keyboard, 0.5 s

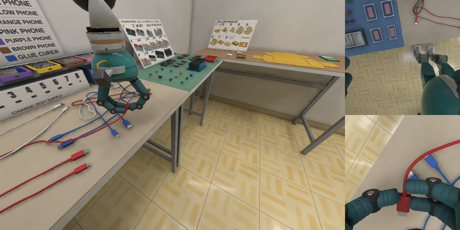R -120 190 253, 1 100 -1, -99 1 -14, 7, tips 0 -12 129, 12 10 130, -12 14 130. L -401 -237 -157, 0 100 0, 70 0 72, 126, tips 0 75 145, 12 -74 147, -12 -74 147. Base. Head -46 39. Camera 253, 0 63 78, 100 0 0

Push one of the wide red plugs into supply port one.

R> x7 B 2 -2 0.9
